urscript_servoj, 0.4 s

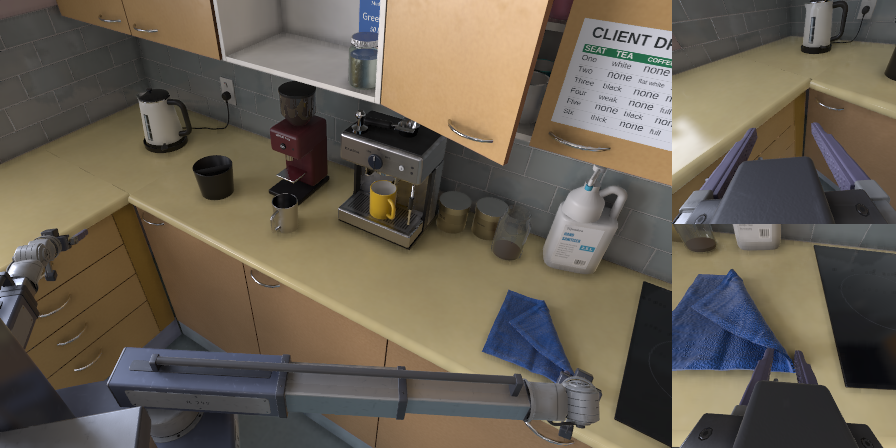R joints 105 202 205 43 -67 -68, -42 -1079 939, 51 -54 -67, -73 -69 1, 30. L joints 0 4 15 0 -27 -1, 679 170 991, 89 0 -46, 0 -100 0, 80. Torso joints 610. Camera -498 -420 1906, 75 -15 -65, -20 -98 0
servoj([1.8359, 0.202, 0.205, 0.7538, -1.1682, -1.1854]) # right
rq_move(161) # right
servoj([0.0033, 0.004, 0.015, 0.0062, -0.4761, -0.0092]) # left
rq_move(0) # left
set_torso([0.610])

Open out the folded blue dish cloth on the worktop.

servoj([1.7970, 0.180, 0.183, 0.8385, -1.1028, -1.1959]) # right
rq_move(145) # right
